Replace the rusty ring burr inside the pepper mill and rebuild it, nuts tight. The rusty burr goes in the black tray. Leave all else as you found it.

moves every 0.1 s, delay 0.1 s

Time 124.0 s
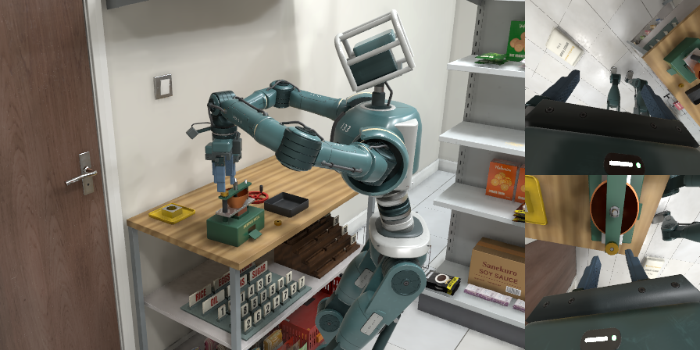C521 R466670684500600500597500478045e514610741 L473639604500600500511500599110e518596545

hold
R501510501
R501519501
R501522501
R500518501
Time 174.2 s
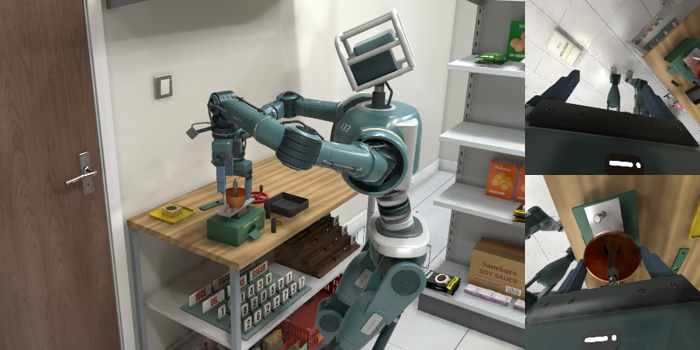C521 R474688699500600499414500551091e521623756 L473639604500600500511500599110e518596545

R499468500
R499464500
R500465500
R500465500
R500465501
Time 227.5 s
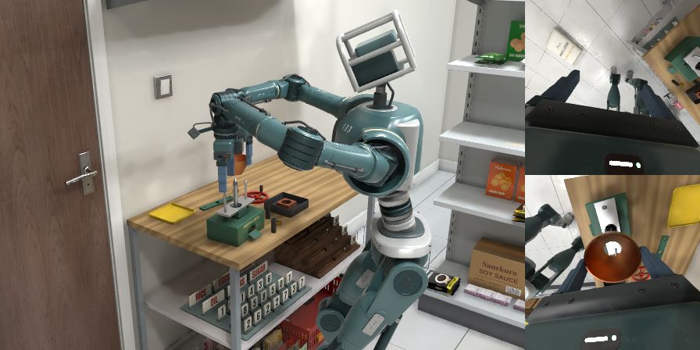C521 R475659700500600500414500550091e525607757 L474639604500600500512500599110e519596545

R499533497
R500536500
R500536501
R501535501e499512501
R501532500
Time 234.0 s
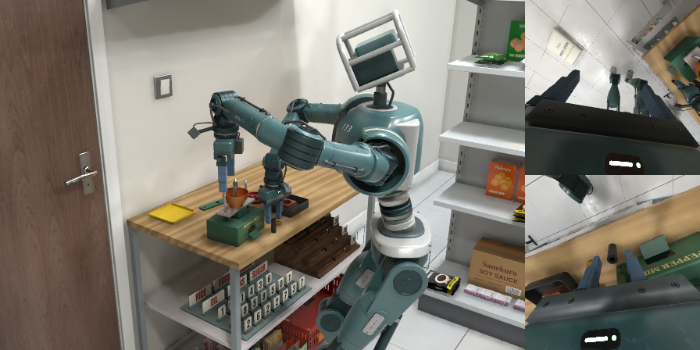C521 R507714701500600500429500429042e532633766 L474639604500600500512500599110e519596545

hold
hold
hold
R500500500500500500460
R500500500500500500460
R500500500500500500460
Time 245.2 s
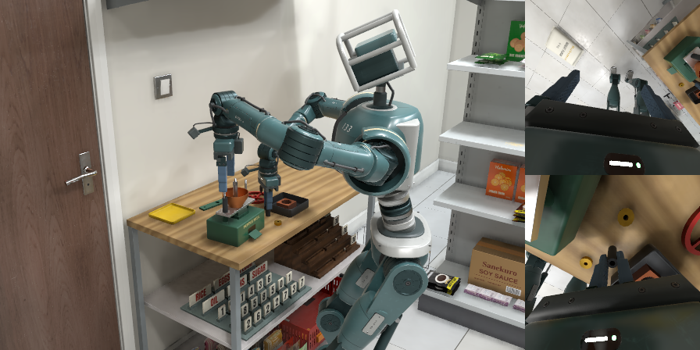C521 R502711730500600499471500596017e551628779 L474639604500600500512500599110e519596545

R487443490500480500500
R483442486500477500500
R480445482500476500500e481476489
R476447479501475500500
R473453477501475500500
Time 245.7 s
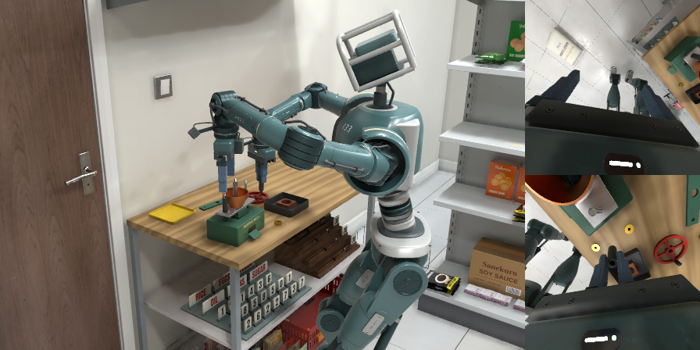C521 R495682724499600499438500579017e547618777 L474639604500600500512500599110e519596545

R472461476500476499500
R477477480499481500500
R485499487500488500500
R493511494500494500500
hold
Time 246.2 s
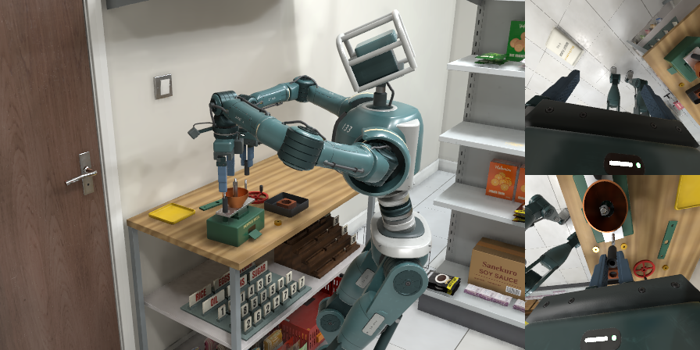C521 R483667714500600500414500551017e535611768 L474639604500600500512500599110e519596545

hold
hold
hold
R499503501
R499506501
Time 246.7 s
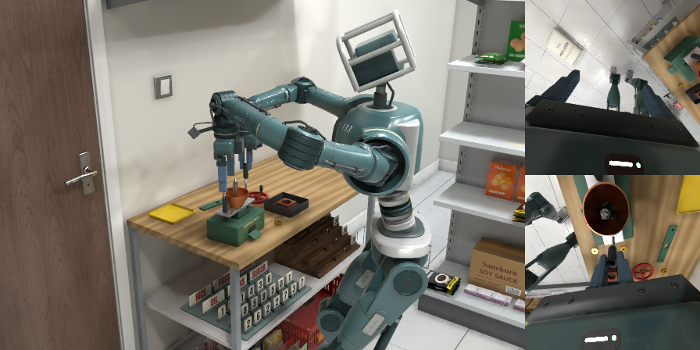C521 R483669713500600500413500549017e534612767 L474639604500600500512500599110e519596545

R500508501
R500509500
R500506500
hold
R500500500
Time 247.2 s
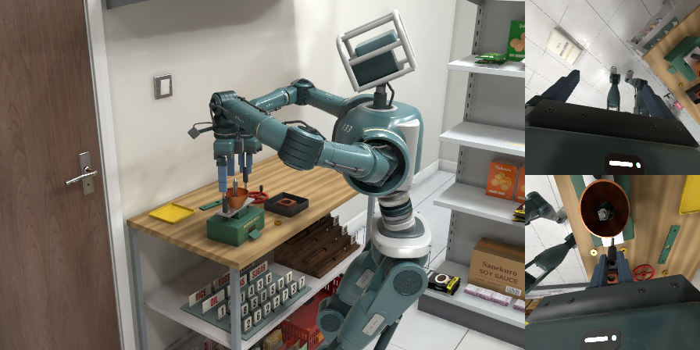C521 R483672713500600500413500549017e534614768 L474639604500600500512500599110e519596545

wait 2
R500502501
R501504502
R501505502
R500504501
R500503499
R499502498
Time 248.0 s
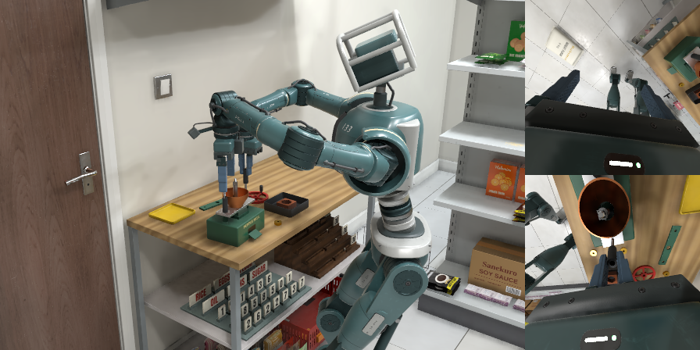C521 R483674714500600499413500549017e534614768 L474639604500600500512500599110e519596545

R498502497
R498502496
R499502499
R500502500
R500502501499500501500
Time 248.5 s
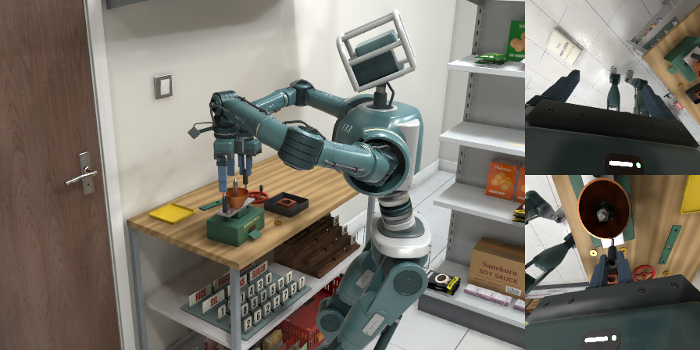C521 R482674713500600500413500550017e533614767 L474639604500600500512500599110e519596545

hold
R500500500
hold
R500502500
R500511500
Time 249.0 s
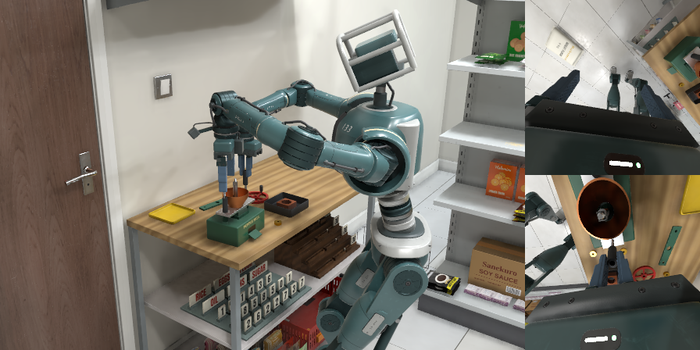C521 R482675713500600500413500550017e534615768 L474639604500600500512500599110e519596545

R500521500
R500526500
R500526500
R500521500
R500515500
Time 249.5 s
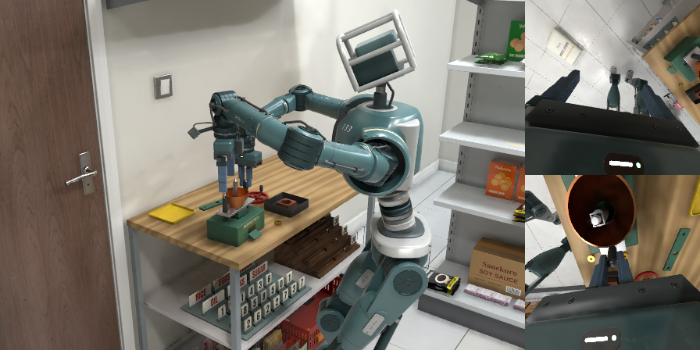C521 R482686713500600500413500550017e533619767 L474639604500600500512500599110e519596545

R500508500
hold
hold
R500501500500500500533
R500500500
R500499500
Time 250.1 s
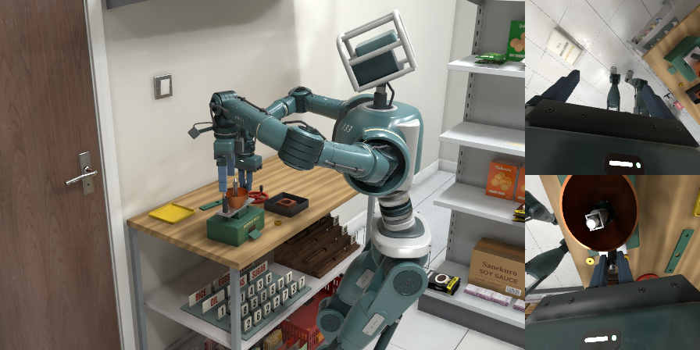C521 R482689713499600500413500550020e533621767 L474639604500600500512500599110e519596545

R501496500e500495500
R500487500e501491501 Le499501500
R500477500e502489501
R499469502e503487501
R497467505500501500500
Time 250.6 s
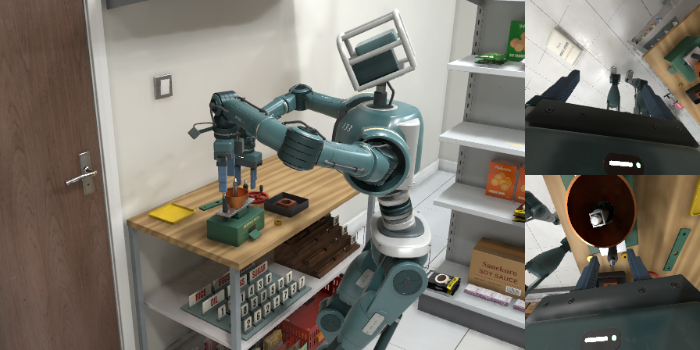C521 R482684713499600500413500550050e533618768 L474639604500600500512500599110e519596545

R491477515500502500500
R484490525500504500500
R478506536500505500500
R475517543500505500500
R475525545500505500500
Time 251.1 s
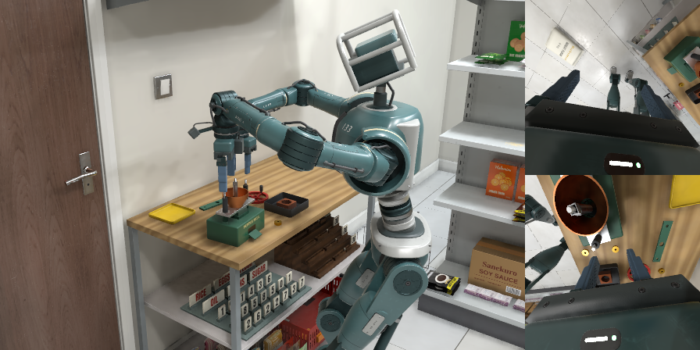C521 R476675723499600499416500554050e535615769 L474639604500600500512500599110e519596545

R475529544501506500500
R475533541501506500500
R476535539500505500500
R477537538500505501500
R478539536501505501500
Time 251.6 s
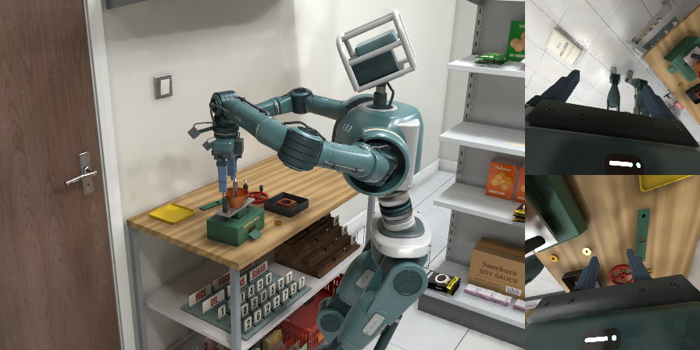C521 R463690746500600499422501562050e533623768 L474639604500600500512500599110e519596545

R480542532501505501500
R482544529501505500500
R486542521500504500500
R491538513500503501500
R495523506501502501500
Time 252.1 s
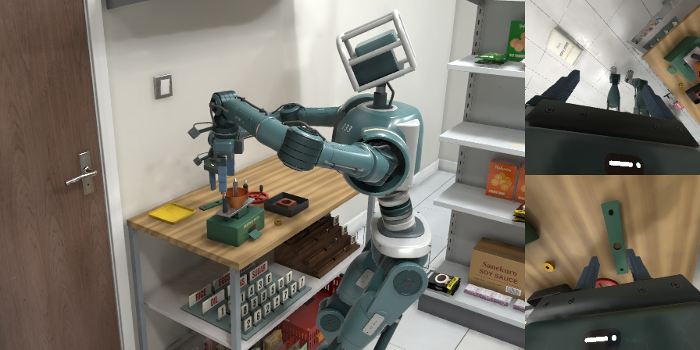C521 R453712762501600499428501569050e524636757 L474639604500600500512500599110e519596545

R498509501
hold
R500500499
hold
R499505500
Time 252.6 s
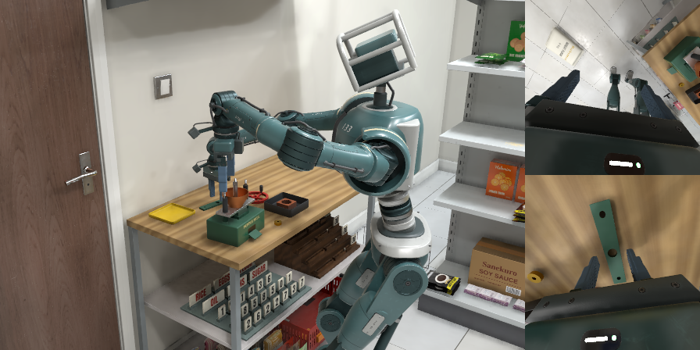C521 R452718763500600500429500570050e523640753 L474639604500600500512500599110e519596545

R500511500
R500514499
R500513500
R500508499
hold
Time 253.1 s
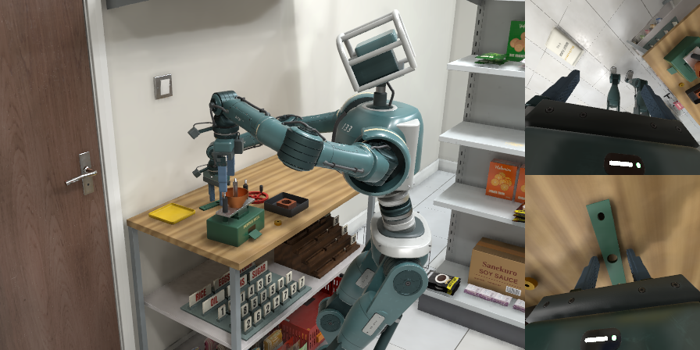C521 R452724763500600500429500570050e521643750 L474639604500600500512500599110e519596545

hold
R500500501
hold
hold
R500500500499500500460
R500500500500500500460
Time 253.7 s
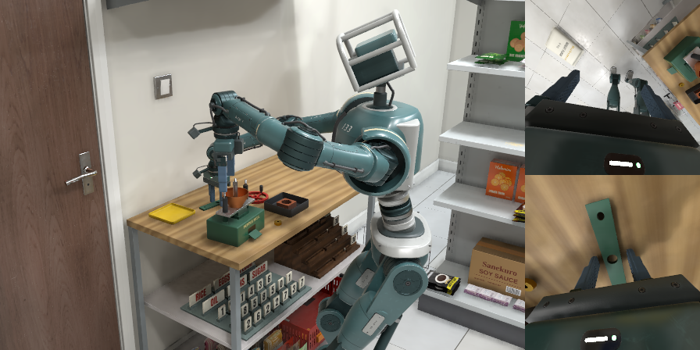C521 R452724764500600500429500570050e521644750 L474639604500600500512500599110e519596545

R500500500500500500460
R500500500500500500463
hold
hold
R500498499
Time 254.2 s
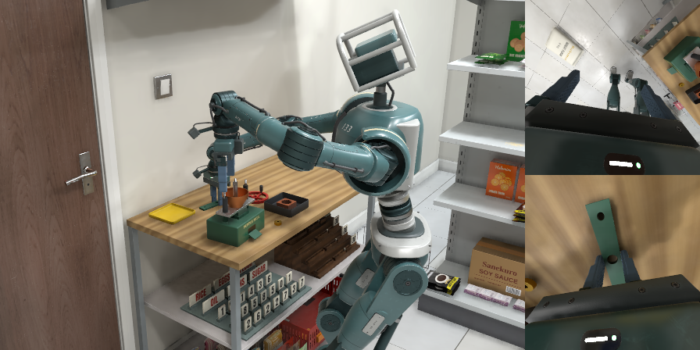C521 R452724764500600500429500571030e521644750 L474639604500600500512500599110e519596545

R500486497500499500500
R502470493
R506458482500498500500
R510454471499496500500e515468526
R512454464499495500500e512468520
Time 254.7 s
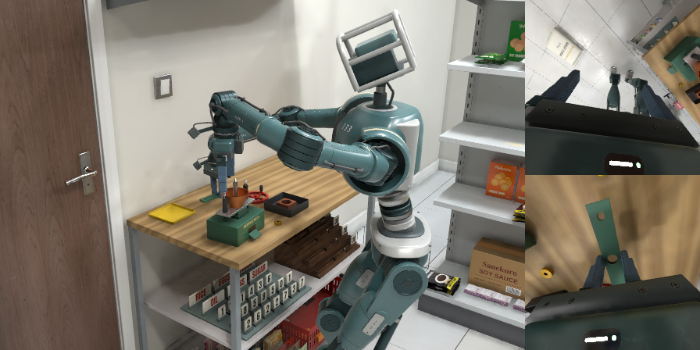C521 R453711758499600500427500568030e525637757 L474639604500600500512500599110e519596545

R513455461499495500500
R514457458500495500500
R514458457500496500500
R514460456499496499500
R514461455499495499500
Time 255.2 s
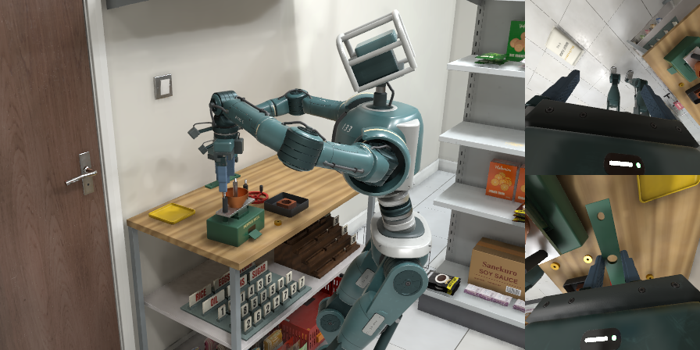C521 R461689737499600500422499562030e530623765 L474639604500600500512500599110e519596545

R514463454500495500500
R515463452500495500500
R516466451499495500500
R517471451499495499500
R515482456500496499500e489487485
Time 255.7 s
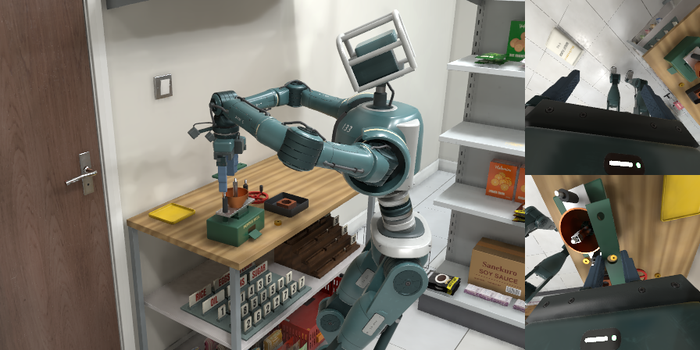C521 R470670713499600499416499554030e528614762 L474639604500600500512500599110e519596545

R512494463500496500500e490493487
R508509476e493502492
R504519489499499500500e496508497
R501516497e498507499
R500506500500499500500e500501500
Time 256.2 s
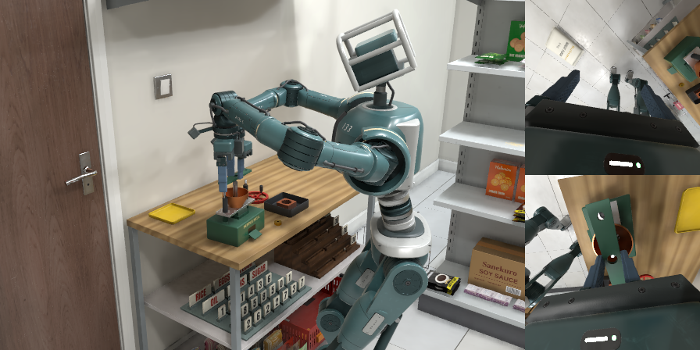C521 R474672699500600499414500551030e523612756 L474639604500600500512500599110e519596545

hold
hold
R500501500
R499503500500499500500
R500506500
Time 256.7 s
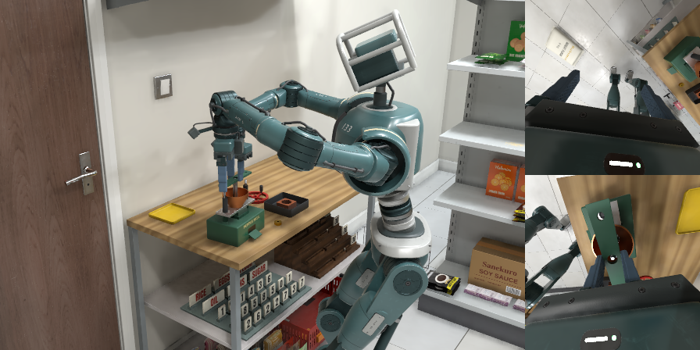C521 R474673699499600499413500550030e523613756 L474639604500600500512500599110e519596545

R500507500
hold
R500501500
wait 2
R500502500500501500500
R499506500
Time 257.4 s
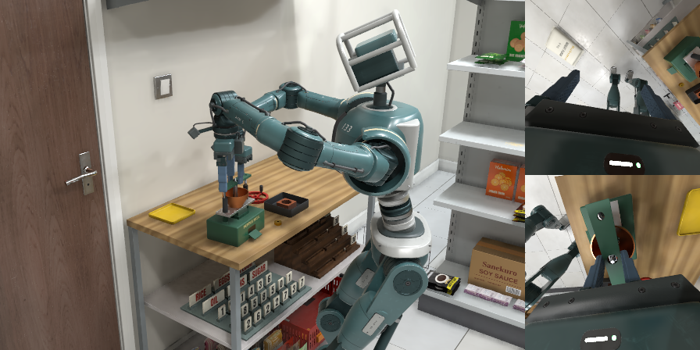C521 R474676699500600499413500549030e523614756 L474639604500600500512500599110e519596545

R499509500
R500509500
R501506500
hold
hold
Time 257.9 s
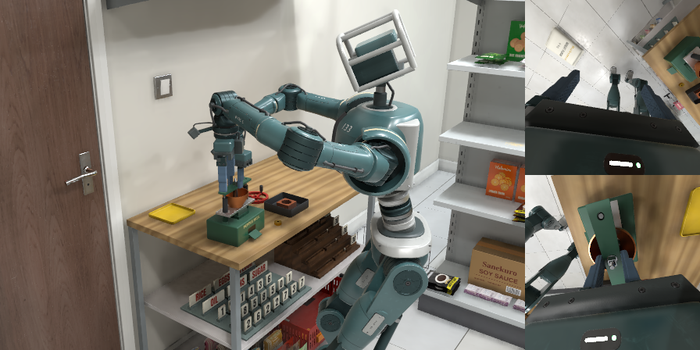C521 R474680699500600499413500550030e522616756 L474639604500600500512500599110e519596545

hold
R499501501
R499503503
R500505503
R499505502
R500503501
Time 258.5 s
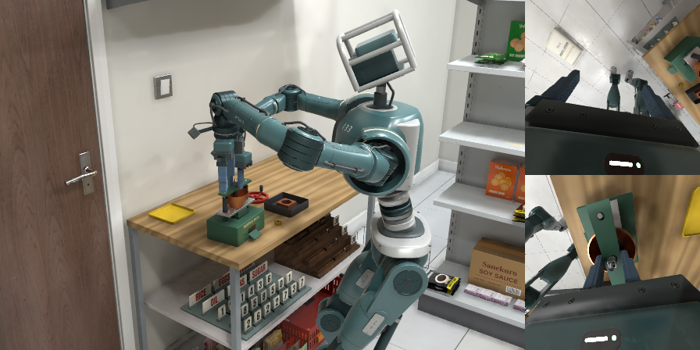C521 R474681699500600499414500550030e523617756 L474639604500600500512500599110e519596545

R500501499
R501501497
R501501495
R501501496
R501500497
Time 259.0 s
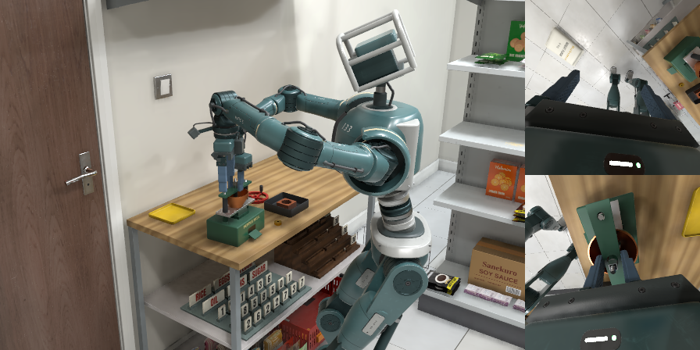C521 R474682699499600500413500550030e522617756 L474639604500600500512500599110e519596545

R500503499
R500505501
R500504501
R500501501
hold
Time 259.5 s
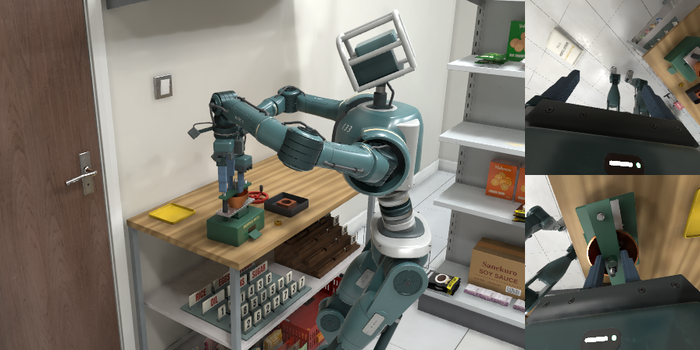C521 R474684699500600499413500550030e522618756 L474639604500600500512500599110e519596545

hold
R500500500500500500514
hold
hold
hold
R500493500
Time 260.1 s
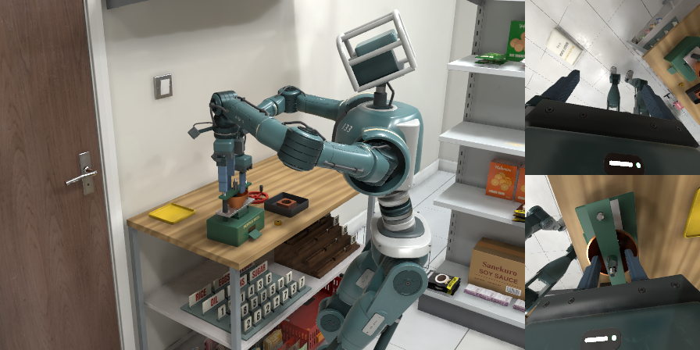C521 R474684699500600499413500550044e522618756 L474639604500600500512500599110e519596545

R500479500
R500468501
R500465502500502500500
R499471510500505500500
R498482523500510500500
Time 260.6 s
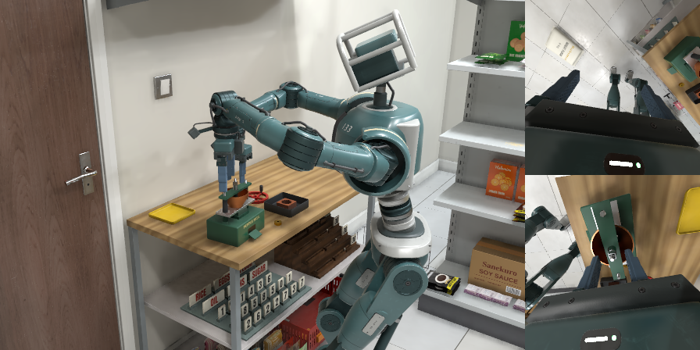C521 R474672699499600499414500551044e523613756 L474639604500600500512500599110e519596545

R497496539500515500500
R497508550500518500500
R497517557500521499500e522507523
R497522557500521499500e522508521
R497525556500521500500e520510518
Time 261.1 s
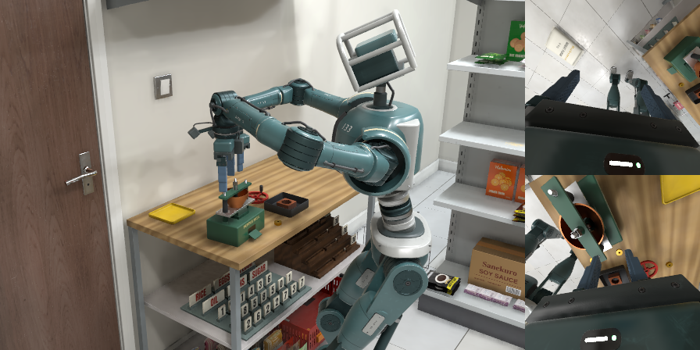C521 R473671720500600499431500572044e532613766 L474639604500600500512500599110e519596545

R498527555501521500500
R498528555501521500500
R497528554501521500500
R498529553500521500500
R498530553500521500500
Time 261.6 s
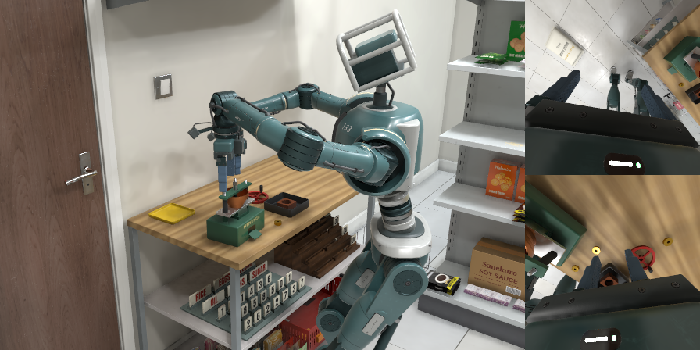C521 R471685749500600499464501593044e541620774 L474639604500600500512500599110e519596545

R497532552501521500500
R497532551501521500500
R497533551501520501500
R497534550500520501500
R497534544500519500500
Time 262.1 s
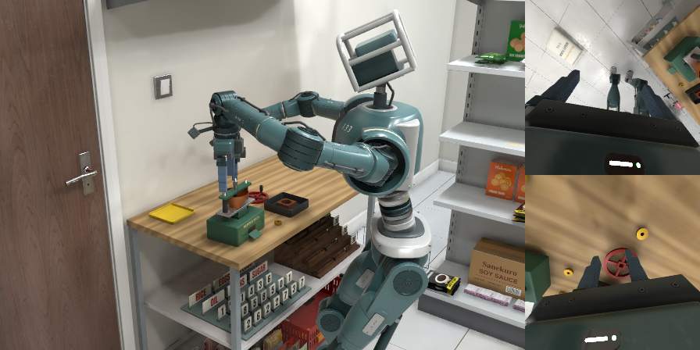C521 R469702777500600499502501600044e541628774 L474639604500600500512500599110e519596545

R498532535501516500500
R498524522501511500500
R498511509
R498502502
hold
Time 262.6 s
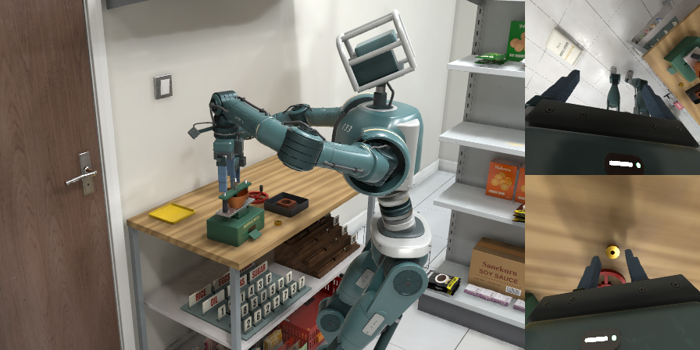C521 R468716793500600499526501597044e534638767 L474639604500600500512500599110e519596545

hold
R500506499
R500513500
R500517499500500501500
R500516499
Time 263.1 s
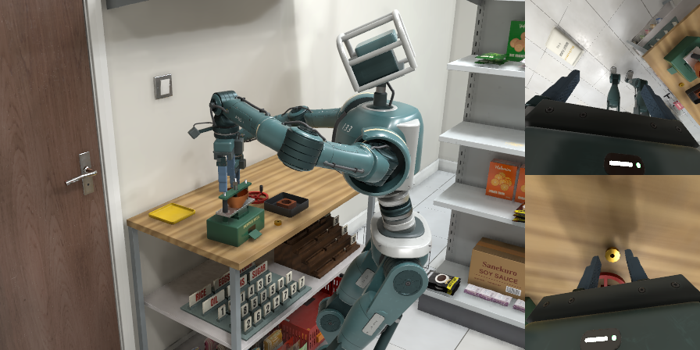C521 R468719793500600499526501597044e533639766 L474639604500600500512500599110e519596545

R500510500
hold
R500500500
hold
R500500500500500500460
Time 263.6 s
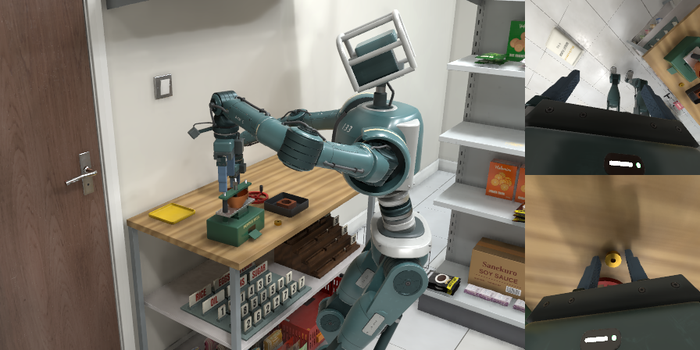C521 R468723793499600499526501597044e533642764 L474639604500600500512500599110e519596545

R500500500500500500460
R500500500500500500461
hold
hold
hold
R500498499
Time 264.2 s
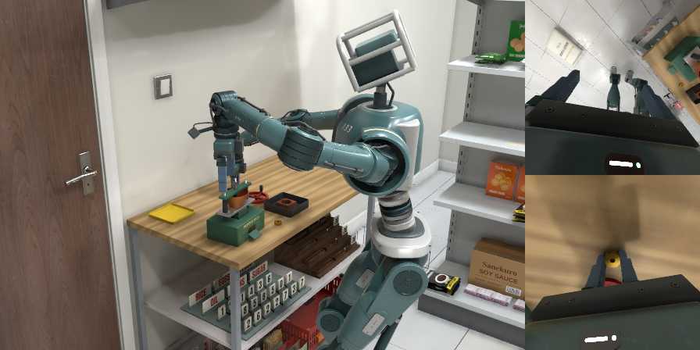C521 R468723793499600499526501597025e533642764 L474639604500600500512500599110e519596545

R500489497500495499500
R499479492500489499500
R499471479500475500500e513474517
R499467465500461500500
R499466456499453499500
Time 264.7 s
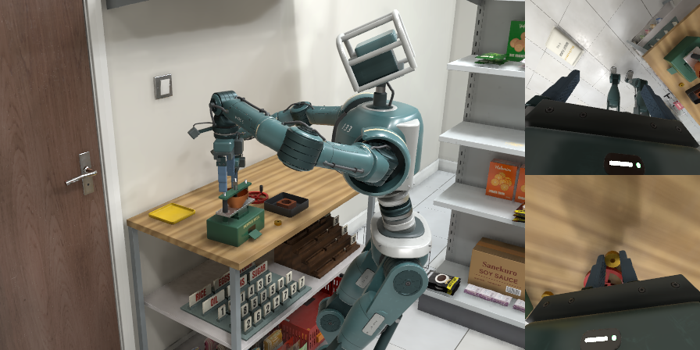C521 R468714787499600500500500600025e536636769 L474639604500600500512500599110e519596545

R498466452499449499500
R498467450499448499500
R499468449499448499500
R498469448499448499500
R498470448500448500500
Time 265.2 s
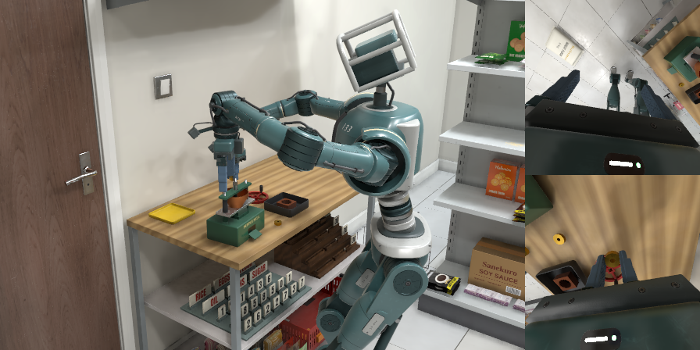C521 R468696761500600500420500560025e539625773 L474639604500600500512500599110e519596545

R498471448500448500500
R498471448499448499500e487485489
R498473448499448499500
R498474448500449499500
R498475447500448500500
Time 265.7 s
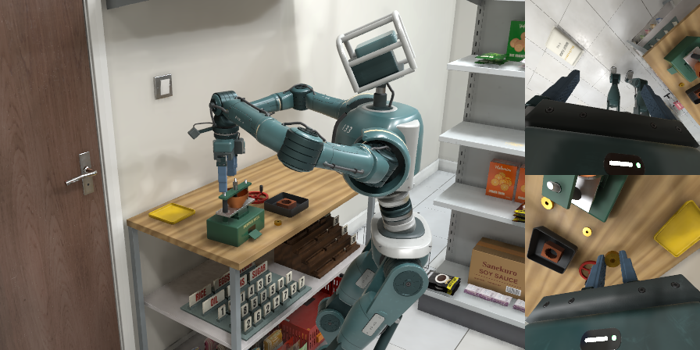C521 R467681734500600500405500469025e534619768 L474639604500600500511500599110e519597545

R499476447499448500500
R499478446499448499500
R498480446500449499500
R498484445499448500500e478490470
R498489445499449500500e479494469
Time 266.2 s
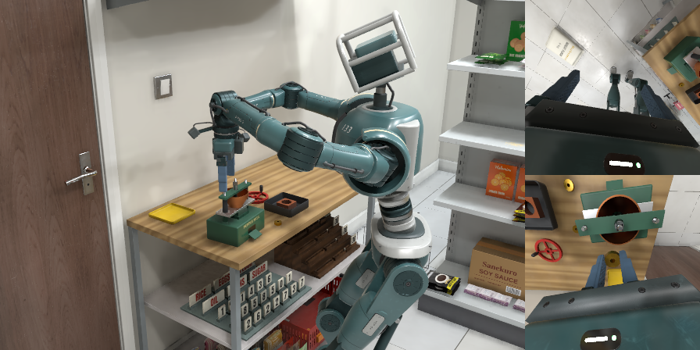C521 R466669705500600501470501405025e523614756 L474639604500600500512500599110e519596545

R498500450499453500500e481501470
R499512459500459500500
R499521474500470500500
R500524489499482500500
R501517498499492500500
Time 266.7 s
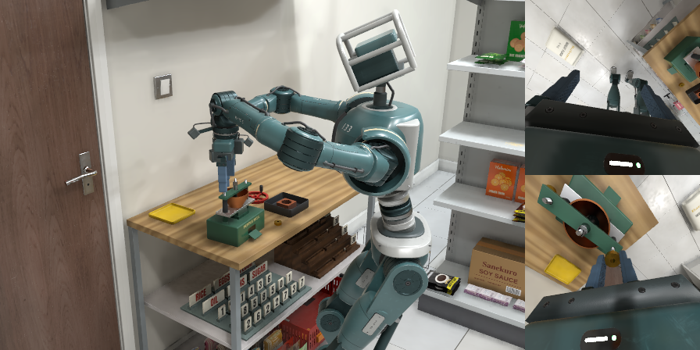C521 R466673685500600500540500408025e514615742 L474639604500600500512500599110e519596545

R500507500
hold
R500500500
hold
R500501501
R499504502
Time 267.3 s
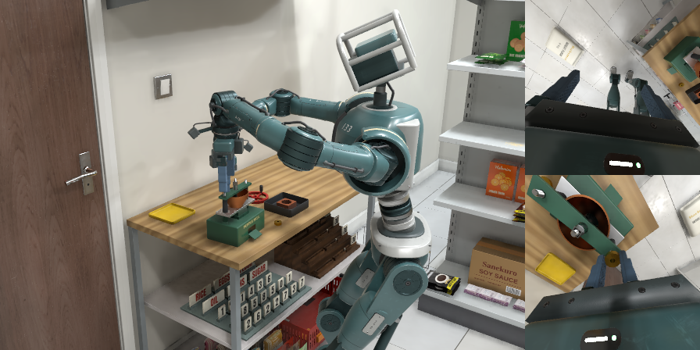C521 R466677685500600499544500410025e514618742 L474639604500600500512500599110e519596545

R499507502
R499508501
R499509501
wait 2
R498506502
R497503503
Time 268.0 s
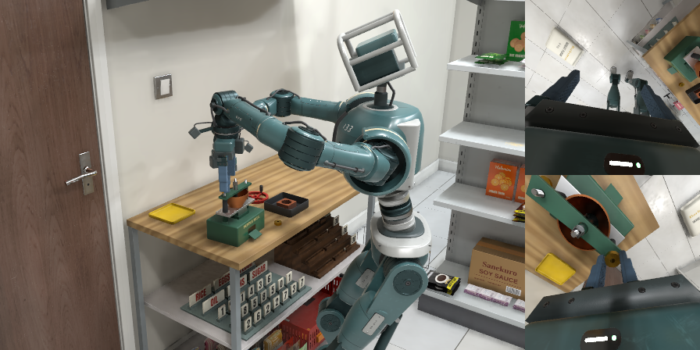C521 R466677685500600499544500410025e514618742 L474639604499600500512500599110e519596545

R497502503
R499503502
R500505500
R501508500
R501509499
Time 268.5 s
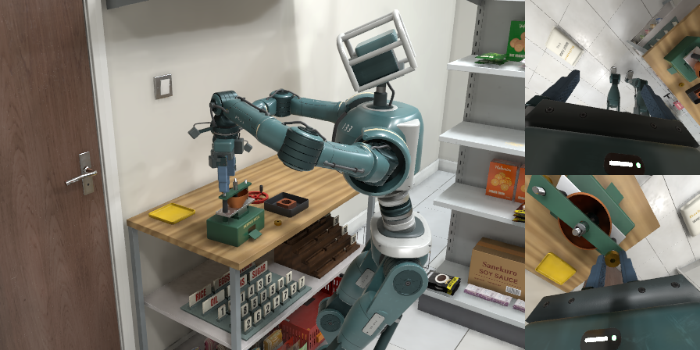C521 R465677685500600499544500410025e514618742 L474639604500600500512500599110e519596545

hold
hold
R503505500
R504502500
R503501501
hold
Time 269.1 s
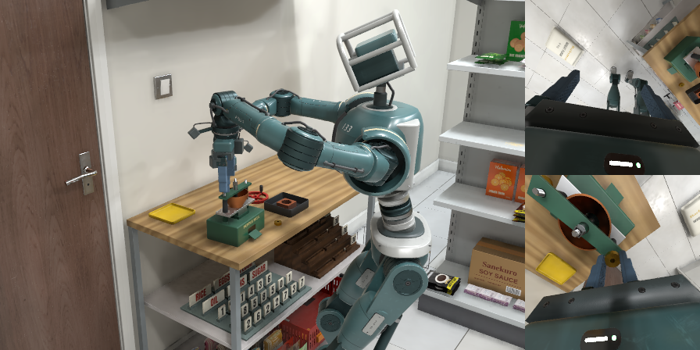C521 R466677685500600499544500410025e514618742 L474639604500600500512500599110e519596545

R499499502
R499499502
R498499501
R497499501
R497499500
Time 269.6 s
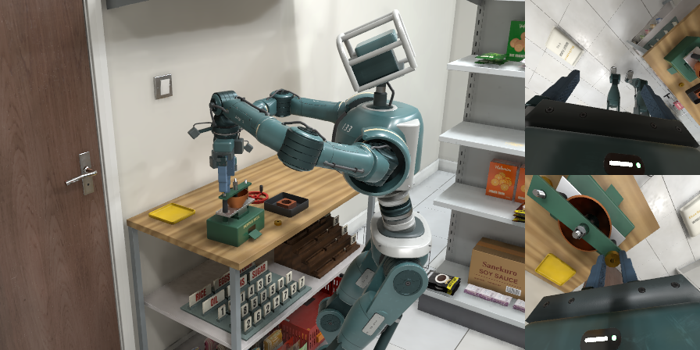C521 R466677685500600499544499410025e514618742 L474639604500600500512500599110e519596545

R497500500
R497500499
R497500498
R498499498
R499499497
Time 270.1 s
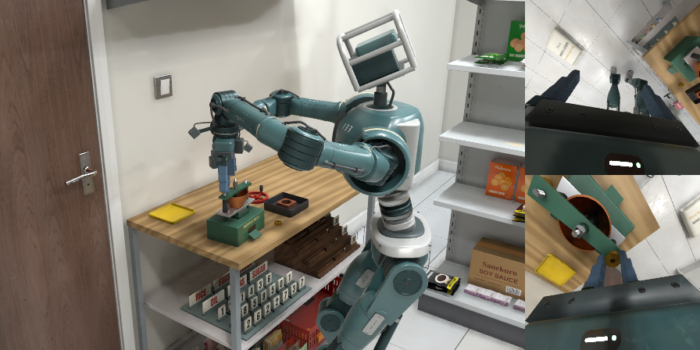C521 R466677685501600500544499410025e514618742 L474639604499600500512500599110e519596545

R500499497
R501499498
R501499499
R501500500
R500504500
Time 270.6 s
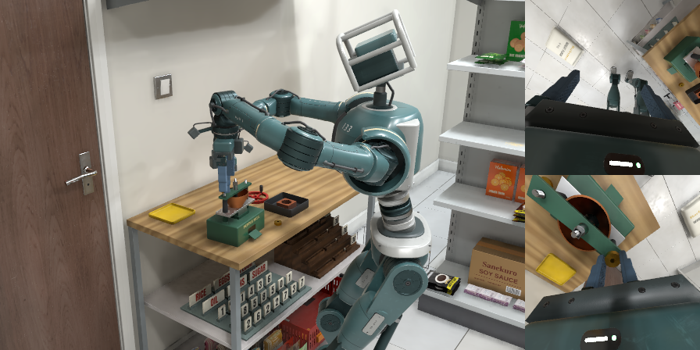C521 R466677685500600500544500410025e514618742 L474639604500600500512500599110e519596545

R499507500
R499506500
hold
R499500500
hold
